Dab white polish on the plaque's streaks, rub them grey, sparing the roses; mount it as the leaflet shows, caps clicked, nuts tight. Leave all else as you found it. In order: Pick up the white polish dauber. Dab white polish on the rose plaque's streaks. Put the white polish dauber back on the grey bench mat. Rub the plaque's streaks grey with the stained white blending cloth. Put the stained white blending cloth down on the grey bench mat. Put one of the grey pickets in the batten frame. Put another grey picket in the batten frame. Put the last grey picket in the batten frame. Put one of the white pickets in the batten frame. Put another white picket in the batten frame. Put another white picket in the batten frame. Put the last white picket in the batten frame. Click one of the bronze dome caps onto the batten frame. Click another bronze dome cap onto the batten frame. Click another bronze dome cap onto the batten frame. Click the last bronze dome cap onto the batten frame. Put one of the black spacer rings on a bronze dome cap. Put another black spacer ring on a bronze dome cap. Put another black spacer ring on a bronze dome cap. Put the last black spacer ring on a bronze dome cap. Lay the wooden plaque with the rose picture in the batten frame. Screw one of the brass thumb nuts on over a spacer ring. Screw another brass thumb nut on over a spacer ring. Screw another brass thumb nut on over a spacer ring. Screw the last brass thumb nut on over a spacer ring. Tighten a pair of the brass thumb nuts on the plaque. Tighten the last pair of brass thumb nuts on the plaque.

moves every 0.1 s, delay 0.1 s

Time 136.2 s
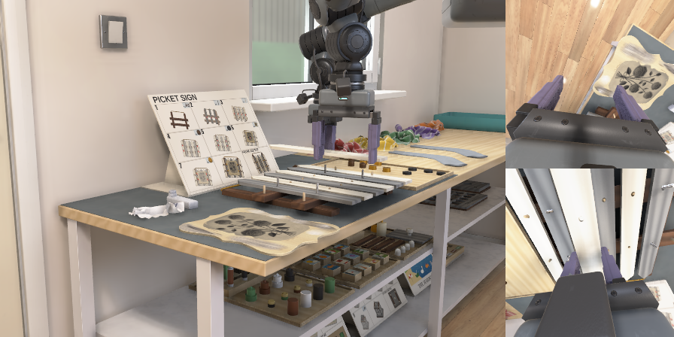C511 R546563629500600500437500422042e572464691 L544548517500600500409500540094e550444453

R464503449e469503447
R464505450e475504446
R465507452
R468508455
R474511463
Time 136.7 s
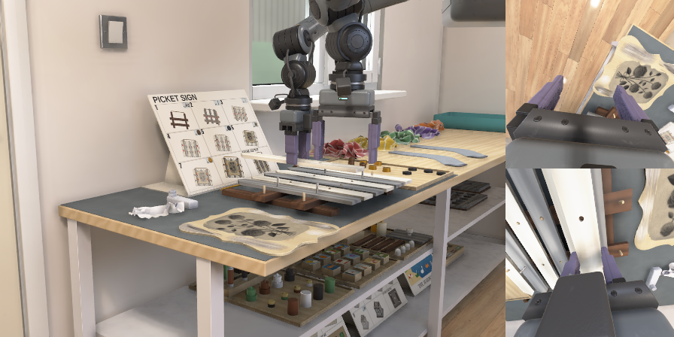C511 R526565601501600500437501422042e557467661 L544548517500600500409500540094e550444453

R481513473
R489515485
R495516494
R498513499
R499509500
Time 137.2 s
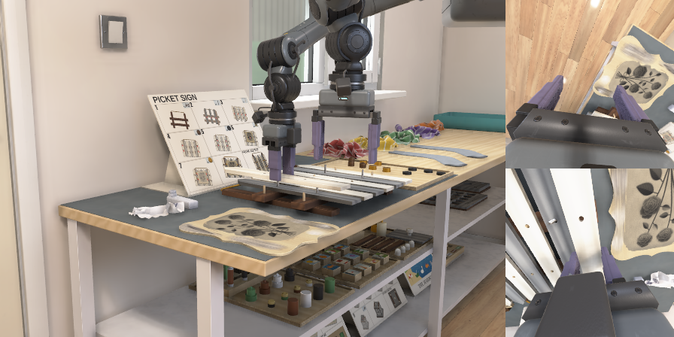C511 R517572588500600500437500422042e555471642 L544548517500600500409500540094e550444453

R500506501
R500504501
R500503500
hold
R500500500
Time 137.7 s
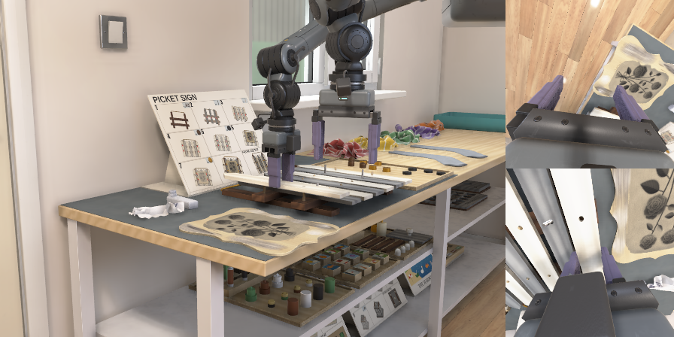C511 R517576588500600500437500422042e555473641 L544548517500600500409500540094e550444453

hold
hold
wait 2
R501500500500501500500
R501501500499501500500
R501503500
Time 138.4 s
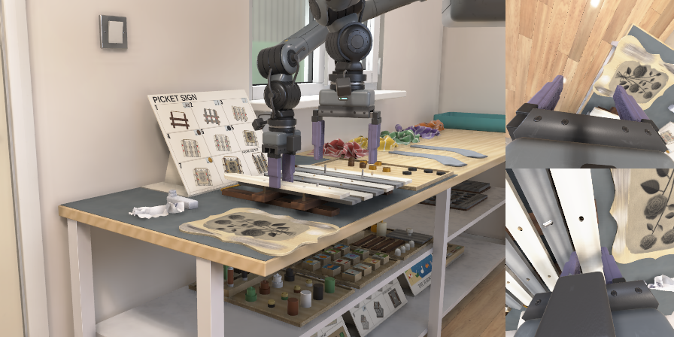C511 R517576588500600500436500423042e555473641 L544548517500600500409500540094e550444453

R500504500
R500505500
R500505500
R500505500
R500505500
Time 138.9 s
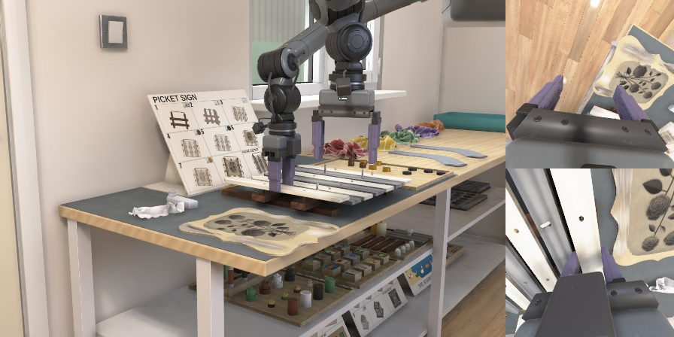C511 R517578588500600499436499423042e556474641 L544548517500600500409500540094e550444453

R501505500
R501505500
R500505500
R500505500
R500504500
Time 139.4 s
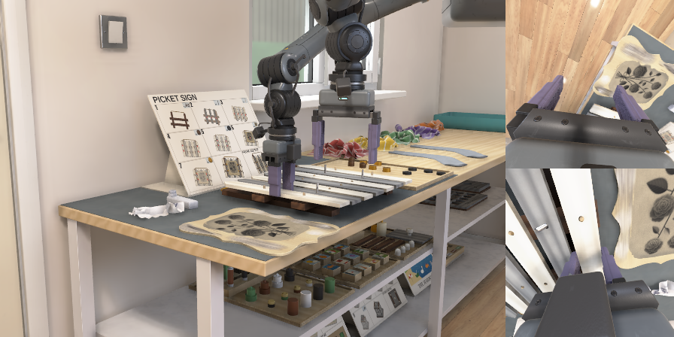C511 R517581588500600499436499423042e556476640 L544548517500600500409500540094e550444453

R500504501
R500503501
R500500500500500500500
hold
hold
hold
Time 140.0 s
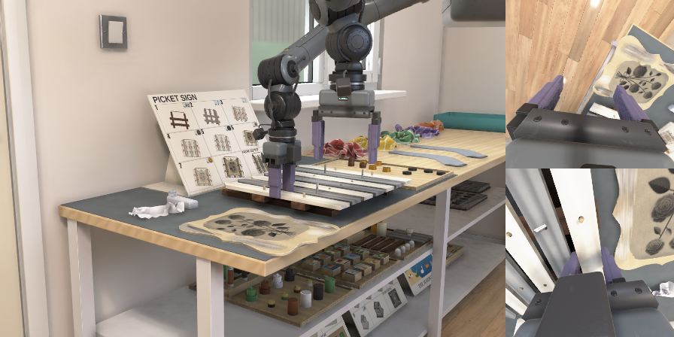C511 R517582588500600499436500423042e557476639 L544548517500600500409500540094e550444453

hold
hold
R500500501500500500510
R500500501500500500504
hold
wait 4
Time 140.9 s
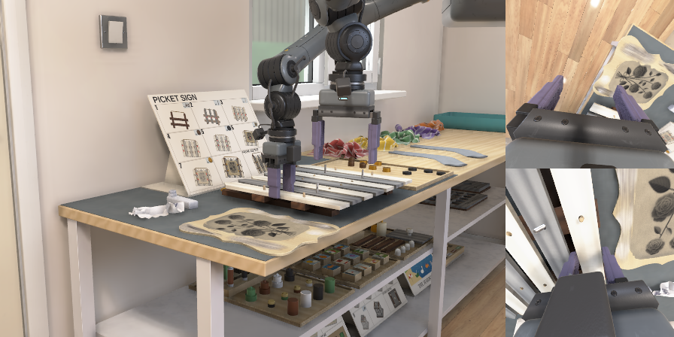C511 R517582588500600499436500423046e557476639 L544548517500600500409500540094e550444453

hold
R500493500
R500484500
R499478501
R500476503500500500487
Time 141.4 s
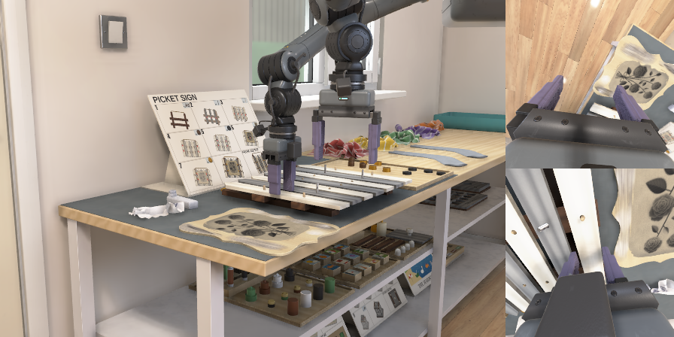C511 R517578588500600499436500423046e556475641 L544548517500600500409500540094e550444453

R502480514500503499500
R504486527500507499500
R506491542500517500500
R506493550500527500500
R507495552500534499500
